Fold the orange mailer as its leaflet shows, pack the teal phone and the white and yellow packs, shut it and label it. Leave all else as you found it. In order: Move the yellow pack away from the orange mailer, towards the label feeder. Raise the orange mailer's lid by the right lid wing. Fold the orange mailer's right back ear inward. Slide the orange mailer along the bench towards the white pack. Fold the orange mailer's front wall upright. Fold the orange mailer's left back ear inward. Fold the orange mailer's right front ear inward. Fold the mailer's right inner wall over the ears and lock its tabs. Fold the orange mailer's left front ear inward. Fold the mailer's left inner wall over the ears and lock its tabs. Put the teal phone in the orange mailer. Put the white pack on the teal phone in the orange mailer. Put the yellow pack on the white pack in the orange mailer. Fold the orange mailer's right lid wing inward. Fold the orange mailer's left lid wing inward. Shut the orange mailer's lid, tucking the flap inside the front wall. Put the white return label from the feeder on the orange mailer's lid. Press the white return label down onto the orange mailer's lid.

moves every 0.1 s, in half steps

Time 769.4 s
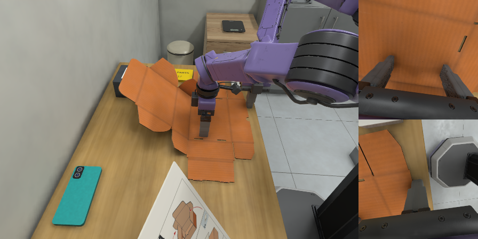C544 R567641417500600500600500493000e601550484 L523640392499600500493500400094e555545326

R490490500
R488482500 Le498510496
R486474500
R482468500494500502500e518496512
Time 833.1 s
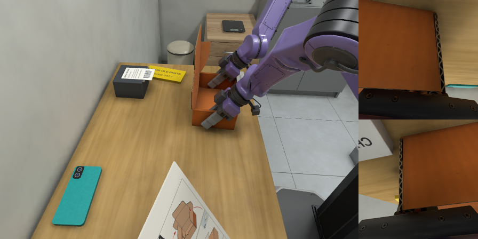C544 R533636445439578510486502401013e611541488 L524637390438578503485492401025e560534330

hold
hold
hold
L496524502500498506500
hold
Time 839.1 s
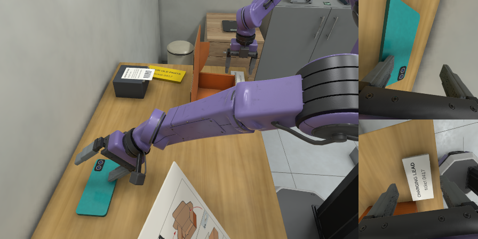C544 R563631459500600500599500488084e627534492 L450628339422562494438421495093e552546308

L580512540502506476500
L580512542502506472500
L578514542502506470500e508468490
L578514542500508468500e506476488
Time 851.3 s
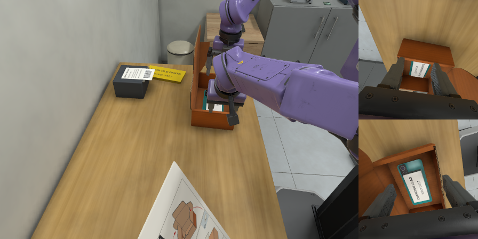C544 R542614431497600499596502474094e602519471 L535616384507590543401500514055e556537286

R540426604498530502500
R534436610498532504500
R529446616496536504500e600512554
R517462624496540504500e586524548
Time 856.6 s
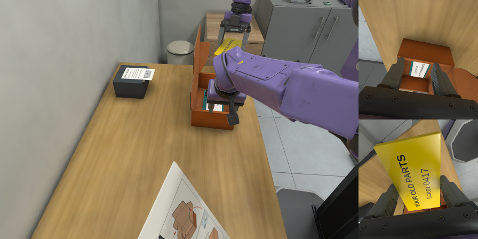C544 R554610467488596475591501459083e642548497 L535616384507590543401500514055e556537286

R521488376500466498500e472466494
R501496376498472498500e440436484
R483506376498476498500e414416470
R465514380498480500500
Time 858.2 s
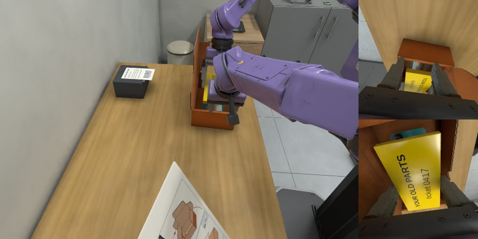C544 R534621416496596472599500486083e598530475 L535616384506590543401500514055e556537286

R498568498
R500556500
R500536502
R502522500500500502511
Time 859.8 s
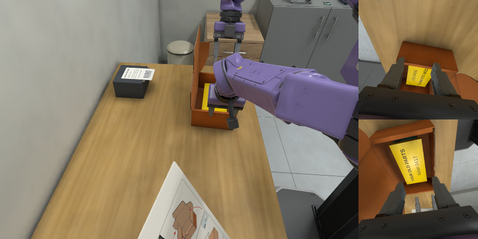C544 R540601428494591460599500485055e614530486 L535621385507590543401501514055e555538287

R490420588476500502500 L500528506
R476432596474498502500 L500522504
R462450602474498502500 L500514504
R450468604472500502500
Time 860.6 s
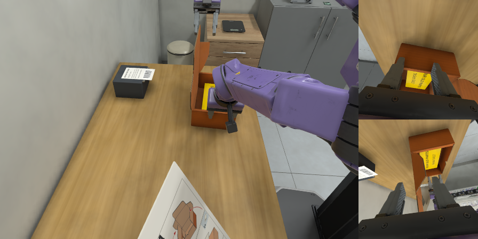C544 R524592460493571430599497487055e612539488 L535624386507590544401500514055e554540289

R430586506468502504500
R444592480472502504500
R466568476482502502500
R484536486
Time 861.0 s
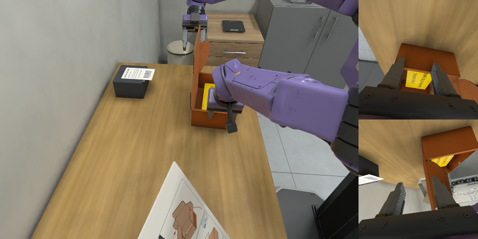C544 R515606459491559420599497487055e598551482 L535624386507590544401501514055e554540289

hold
hold
hold
R528500488500502512500e554490538
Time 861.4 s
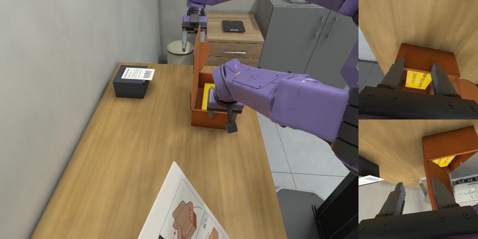C544 R515607458490559420599497486055e598552482 L535624386507590544401500514055e554540289

R558500472502502522500e596480562
R564498452e596484558
R546498440500500504500
R518500430498500488500
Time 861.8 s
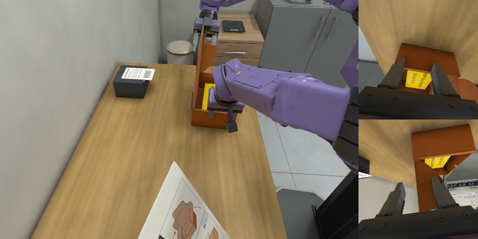C544 R524607450485559420599505485055e612549490 L535624386507590544401500514055e554540289

R498500428498498482500
R490498430498498486500
R484498440498500492483
R480498470
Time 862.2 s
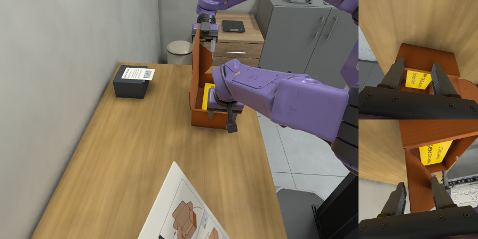C544 R523606438490559420599497486039e608547488 L535624386507590544401501514055e554540289

R476498498500500498460
R480498512500500500469
hold
R496498506500502502497
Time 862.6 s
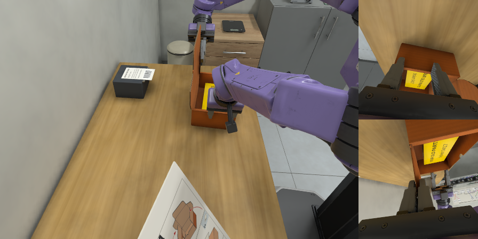C544 R520606439491559420599497487008e604548486 L535624386507590544401501514055e554540289

R498498506500502502510
hold
R498500502500502500500
R498502500500502500497
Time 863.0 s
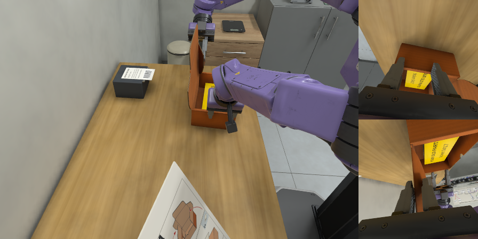C544 R520606439490559420599497486018e605547486 L535624386507590544401501514055e554540289

hold
R500502500500500500500
R500502500500500500528 L500504498
R504504502 L502490484
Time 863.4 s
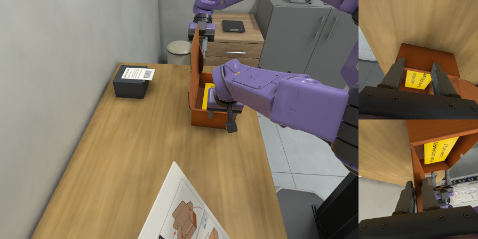C544 R520606439490559420599497486034e605548486 L535624386507590544401501514055e554540289

R508504506500500500537 L500472468
R516502530 L486454456502500502500
R522500556 L472450452506502500500
R520500582 L460450454508502498500
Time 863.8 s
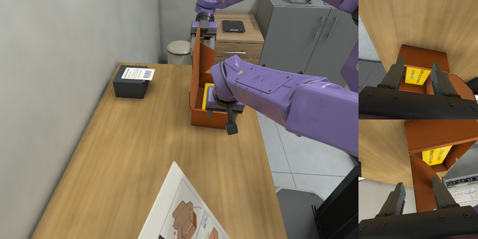C544 R523606446490558420599497486055e607548488 L532617378506589545401500514055e557538281

R516504586504500500500 L454454458508500498500e514516452
R532518550518500498500 L448458466506500498500
R556534506536500496500 L444464472506500500500
R574542472548498494500 L440466476506500500500
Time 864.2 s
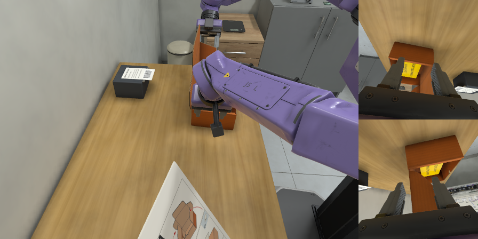C544 R530610453491569428599498485055e613547491 L523609372507587549401500514055e559540275

R580544464552498496500 L436468480506500500500
R578546462552498496500e550478514 L416474494508500498500
R572550466548498496500 L396482510510500498500
R546546476534500496500 L388492528520500498500
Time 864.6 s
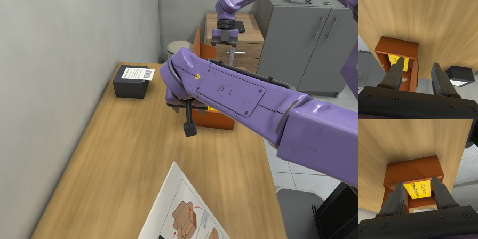C544 R543619447493588453599500485055e623542493 L507605371509584554401501515055e557543278

R520540486 L398502544530500496500
R504532492 L432512562544498492500
R500526494 L466518572550498488500
R500514496 L490514554538498492500
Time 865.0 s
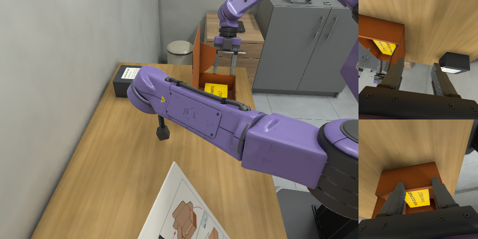C544 R544624445493590456599500485054e622542493 L496606382513567573401503515055e552554288

L498508528520498496500
hold
L498502500502498500500
hold
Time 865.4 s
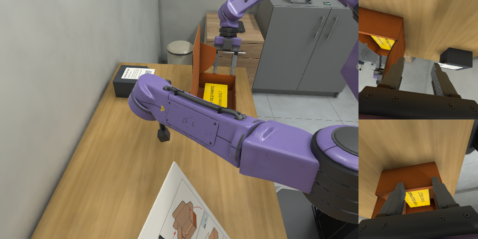C544 R544624445493590456599500485055e622542493 L496607384513563576401503515055e552558289

hold
L500500502
hold
L518500496500500508500e508498468
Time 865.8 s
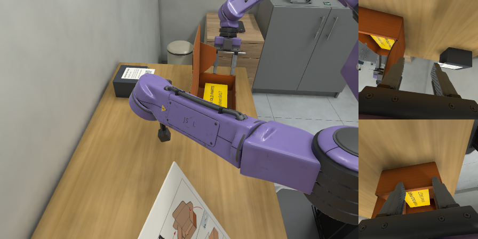C544 R544624445493590456599500485055e622542493 L496607384513563577401502514055e552558289

Re498506500 L554496484502502522500e522490422
L584496484504502528500
L592496494506502526500
L578502518504502512500
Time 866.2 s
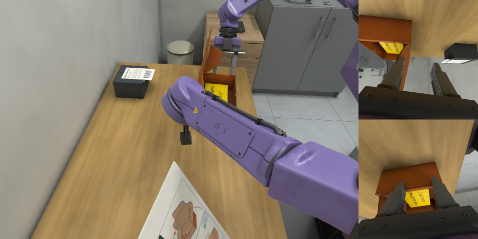C544 R544624445493590456599500485055e622543493 L510606382503563578402486514054e557556275

L558504540500502494500
L538504560496502478500
L520500570496500470500
L508498574496500472500
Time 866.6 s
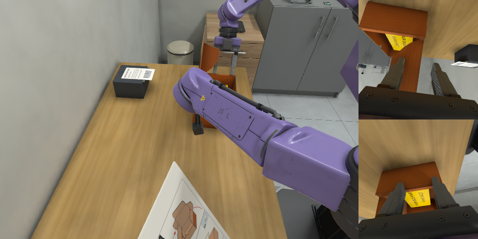C544 R544624445494590456599500485055e622543493 L516607391511563577401498515055e555554279

L502498572498500482500
L494498554498500490483
L480498524
L474500500500498498468
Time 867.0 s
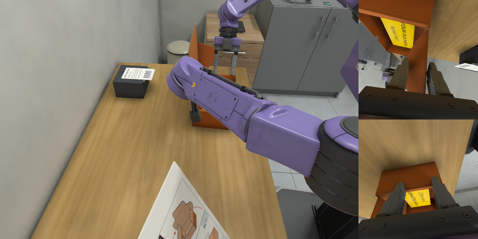C544 R545624445493589456599500485054e622543493 L515606400515563576401505516025e552554289

L480500492
hold
R502510500502498500500 L494500494500498502497
R500510500 L494500494500498502509
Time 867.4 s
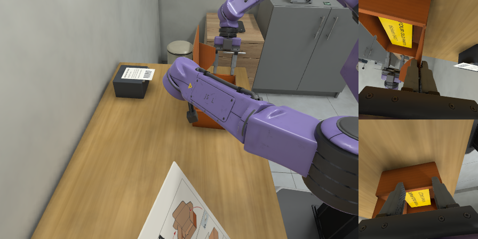C544 R544624445493589456599500485054e622543493 L514606399516563576401505516008e552555290

hold
hold
hold
L500504500500500500527
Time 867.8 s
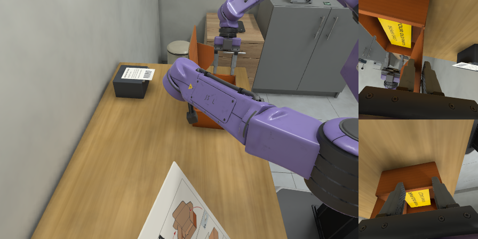C544 R544624445494590456599500485054e621543493 L513606398515563576401505515033e552555289

L504504498
L506506482500500500510e506506476
L506504452e512506452
L498502426
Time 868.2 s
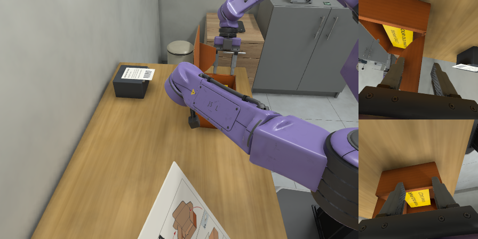C544 R544624445494589456599500485055e621542493 L514606393515563576401505515055e553556285

R502508500 L486500412
L484484434496500502505
L488452482492500510500
L496422530488500518500
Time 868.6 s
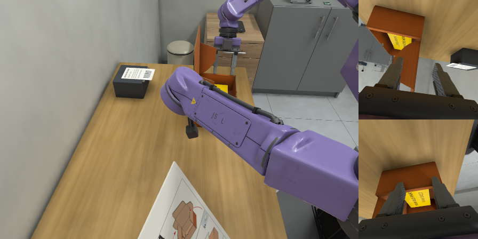C544 R544624445494590456599500485055e622542493 L512601384512565575401501515060e556553277

L502412554486500522500
L500416564484498524500
L500422568482498526500e498426562
L498428574480496528500
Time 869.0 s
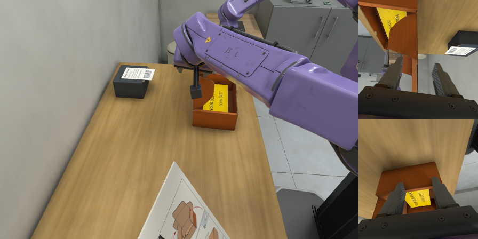C544 R544624445494590456599500485055e621542493 L512587395501574568402488515060e555539285

L500432580480496530500
L500456568482496534500
L502498540482496538500
L502528514484494544470
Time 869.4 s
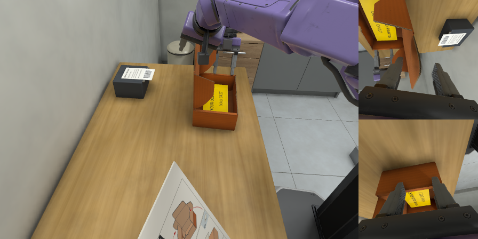C544 R544624445493590456599500485055e621542493 L513581406482579558406468515058e558527298

L504532500488490554500e544420530
L508524500492490560466e566398550
L514516500492490560500e588388578
L510516496492490556496e584410586
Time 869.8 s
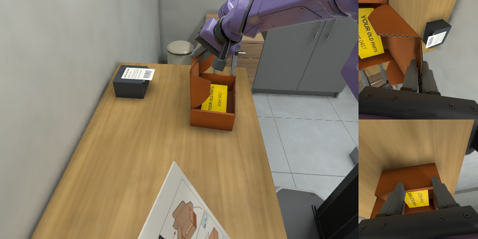C544 R545624445493590456599501485055e622543493 L515585406452571552422438512009e568511306

R500508502 L502518496494490552500e546458562
L494516500498492546500e504500530
L490512504502494536500e480520512
L490508504502496524500
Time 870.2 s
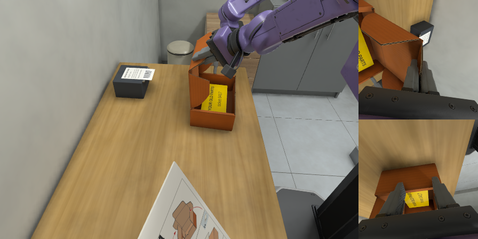C544 R545624445493590456599501486055e622543493 L515587405433556549440420510008e573506314

hold
L498502504496496496537
L506496502490492478500
L512480500486488466540e552460528
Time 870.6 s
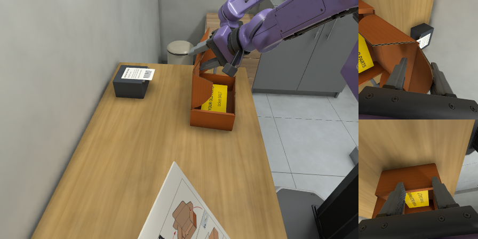C544 R545624445493590456599501486054e622542493 L515586405434561544436424511059e574505316

L524458498484486462530e536470504
L528448500484488460520e506492480
L512452504478488458500e474520484
L488460508472490456500
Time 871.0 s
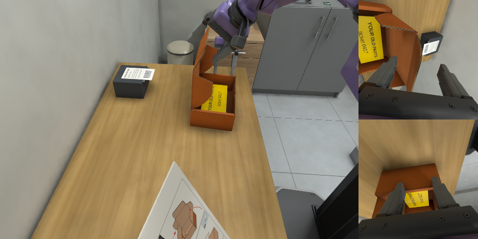C544 R545624445493590456599501486055e622543493 L518578405448579531420442512082e577502316

L472466512468490456500
L466468514468490456500
L468470514472490460500
L470472514474490464500
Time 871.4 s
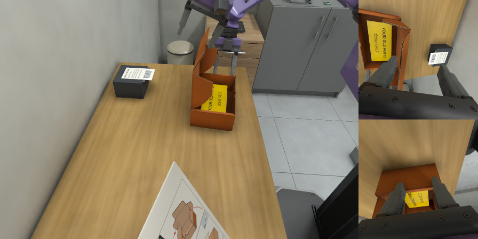C544 R545624445493590456599501486055e622543493 L512572408469594512407468516082e570513326

L472478512478492472500
L480486508486494482500
L490494504494498492500
hold
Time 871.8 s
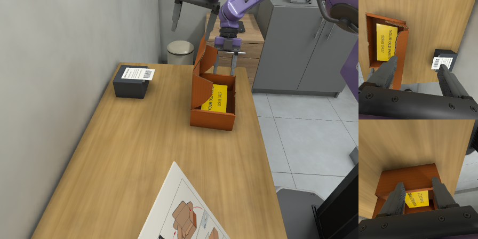C544 R545624445493590456599501486055e622543493 L510569409480598503403480515082e570524340

hold
hold
hold
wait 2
L496502502
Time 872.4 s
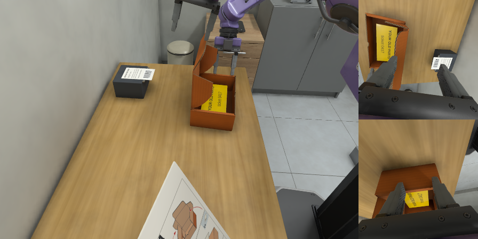C544 R545624445493590456599501486055e622543493 L510569409480598503403479515082e570524340

hold
hold
hold
L498512498500502500500
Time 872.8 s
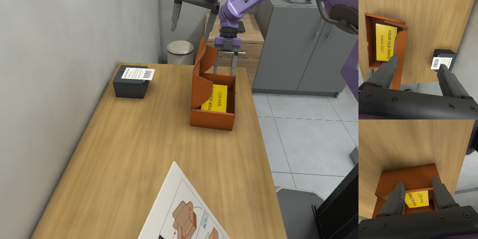C544 R545624445493590456599501486055e622543493 L509569409480598503403479515082e570524340

L496524498500504500500
L496528498
L500526498
L520524496
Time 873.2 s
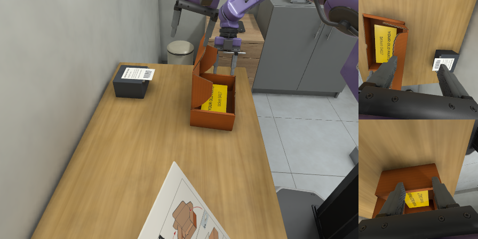C544 R545624445493590456599501486055e622543493 L509573409480598504404479517082e569524339

L544528492
L558542490498500492500
L560556490498500484500e490490472
L546572492496500478500e482518488
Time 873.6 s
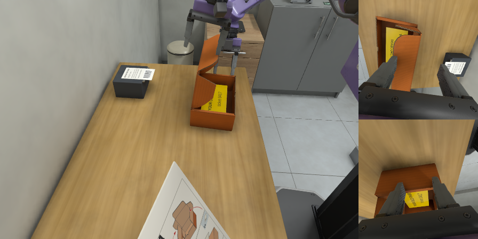C544 R545624445493590456599501486055e622543493 L520581407485599503403485517083e569519333

L532580494496500474500e476536500
L516580498494502472500e476554516
L502570500494502474500
L498548500496500482500
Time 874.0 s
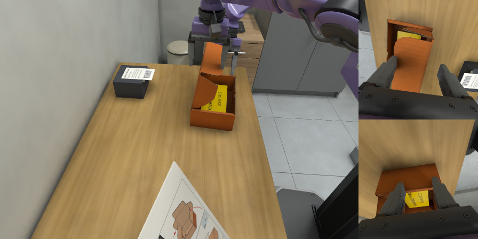C544 R545624445493590456599501486055e622542493 L523593406502600499402502518083e565527334

hold
hold
hold
hold
L510510498500502504500
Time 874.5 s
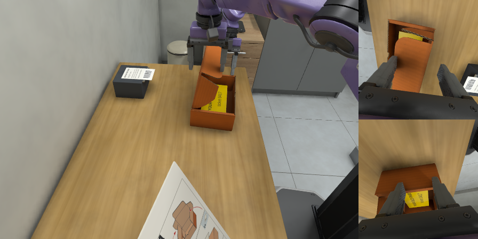C544 R545624445493590456599501486055e622542493 L523595406504600499402504517083e564530336

L524520496502502506472
L536530494502500512500
L538536494502500516482
L536542494502500520500
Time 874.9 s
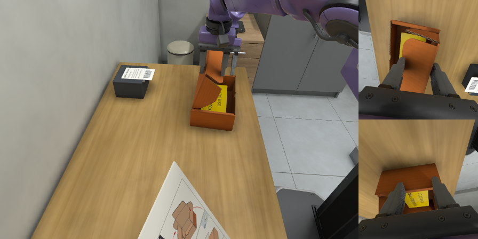C544 R545624445493590456599501486055e622542493 L529599405498600500402497517052e565524331

L534548494504502522497
L532552494506500530496
L530556496506500538500e534460510
L526554496506500546500
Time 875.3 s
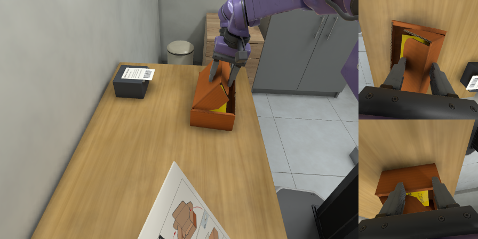C544 R545624445493590456599501486055e622542493 L535607404479598504404479517049e569517330

L522548496506500546500e554462538
L512532498506500532500e522486518
Le478516488
L498506500e448540466
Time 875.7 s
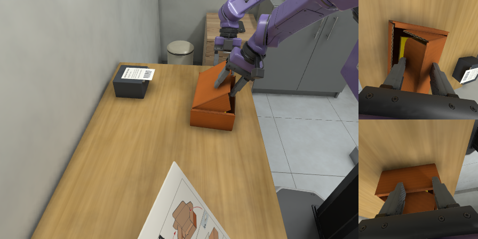C544 R545624445493590456599501486055e622543493 L538613404458591507411458516050e574513333

Le440552458
L498506500500500502497e446554464
L500514500502500508500e468538484
L502524500502500514490
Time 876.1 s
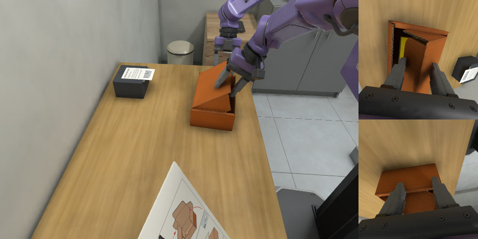C544 R545624445493590456599501486055e622542493 L539613404457590508412456516049e565521327

L504530498
L508528498500500502512
L508524498498500488500
L510520498496500474506
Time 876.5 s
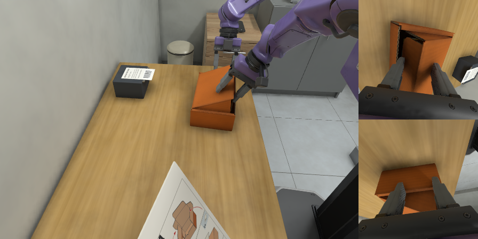C544 R545624445493590456599501486055e622542493 L540618403454588508413453516055e565522329

L510518498492500462500
R500502502 L510520498492500454500e466552480
R502482504500504498500 L508520498492500452500e466558482
R492462508500506504480 L506520500492500454504e472560490
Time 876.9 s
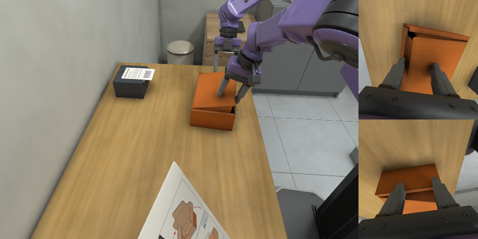C544 R545623445493590456599500485055e622542493 L542621403477597504404477517052e560529326

R450456512498500526500 L504516500492500456500e478558498
R404468516496492550500 L504514500494500460500
R372484519496488566500 L502514500496500470500
R362492521496488574500 L494510494498500480493
